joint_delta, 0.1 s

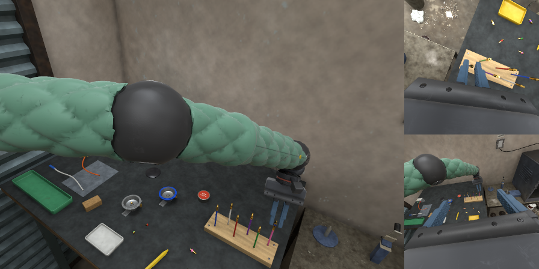R joints 46 47 -24 137 -108 63 12, 635 -122 560, 53 78 -34, 84 -55 5, 110. L joints 95 -14 131 58 77 86 25, 951 258 141, -22 -45 -87, -89 45 0, 15. Torso joints 817. Camera 648 -154 727, 12 83 -54, 99 -11 6

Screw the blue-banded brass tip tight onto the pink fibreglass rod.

R501499499499499500500500 L537474526620624398671500
